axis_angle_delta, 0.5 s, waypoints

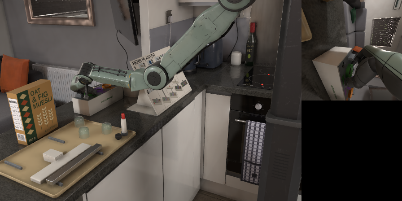R 843 -77 99, 12 -76 -64, 99 17 -1, 34, tips 19 18 149, 19 90 150, 8 54 76, -13 52 67. Base. Camera -173 976 603, 48 -80 -37, -86 -50 -4

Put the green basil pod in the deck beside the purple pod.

position: 0.0 0.0 -0.1; rotation: 0.12 0.99 0.04 0.2; gripper: 4.4; thumb: 0.0 -0.4 0.0; index: 0.1 1.1 0.1; middle: 0.0 -0.1 0.7; ring: 0.0 -0.4 0.9
base: 0.0 0.0 0.0
